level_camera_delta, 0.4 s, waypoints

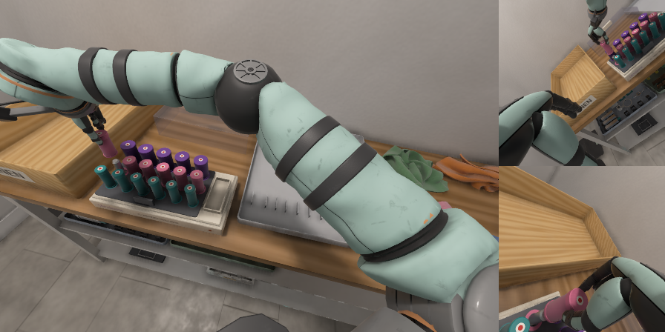R -317 314 358, 0 100 0, -33 0 94, 15, tips 13 20 104, 12 58 105, 6 37 53. L -536 205 25, 0 100 0, -6 0 -100, 81, tips 13 10 103, 18 -89 104, 3 -90 105. Base. Head -27 37. Camera 1299, 7 73 68, 100 -10 0

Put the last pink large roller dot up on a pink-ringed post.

R500525501500500500485t501510498i502490498m500500500 L500500500 B500500500
